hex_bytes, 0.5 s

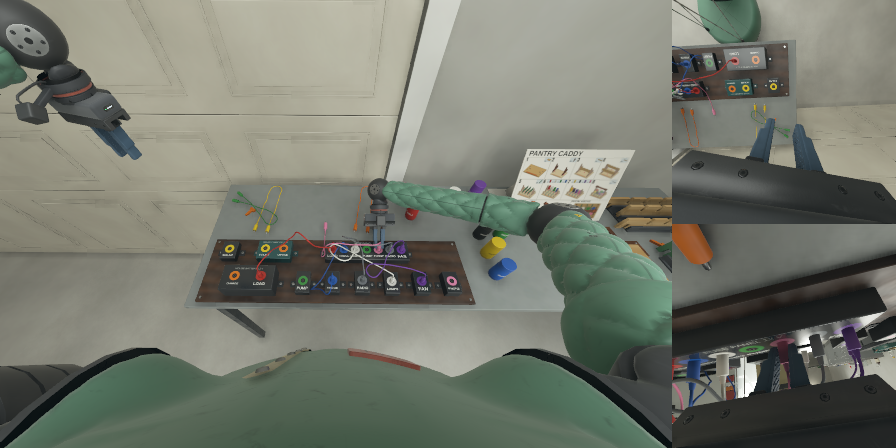R 165 755 442, 0 64 -77, 100 0 0, 13. L -464 322 429, 0 100 0, -96 0 28, 27. Base. Head 0 54. Camera 819, 0 81 58, 100 0 0

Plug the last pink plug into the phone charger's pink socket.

8048078107F67967F9FFF7F9806805800800800C24800800800800800
